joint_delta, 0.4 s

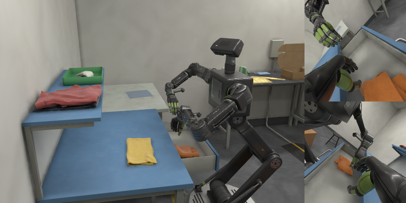R joints 117 87 -140 118 -36 52 88, 300 -241 882, -1 35 -94, 1 94 35, 56, tips 15 11 124, 21 83 125, 4 83 125, -13 83 121, -28 86 109. L joints 62 24 -89 117 53 -53 2, 318 -77 807, 14 -4 -99, 2 100 -3, 33, tips 14 -23 124, 21 -71 126, 4 -71 126, -13 -71 122, -27 -73 109. Torso joints 379. Base. Camera 725 1529 1574, -13 -94 -31, -99 15 -1

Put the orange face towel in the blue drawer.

R500500500501500500501501t500500500i500500500m500500500r500500500l500499500 L531413473439505380546502t501502500i500499500m500499500r500499500l500499500 B500500500
